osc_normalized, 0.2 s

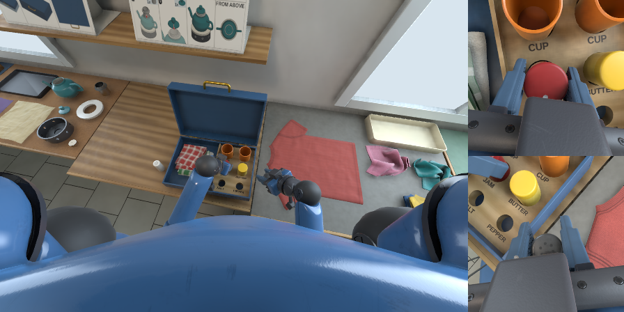R 340 -122 124, 53 42 -74, 62 -78 0, 35. L 413 43 68, 42 -21 -88, -46 -89 0, 48. Base. Head 0 63. Camera 93 0 783, 45 0 -89, 0 -100 0

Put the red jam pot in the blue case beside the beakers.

[0.000, 0.000, 0.000, 0.000, 0.000, 0.000, 0.35, 0.002, 0.000, -0.032, 0.000, 0.000, 0.000, 0.08, 0.000, 0.000, 0.000, 0.000, 0.000]
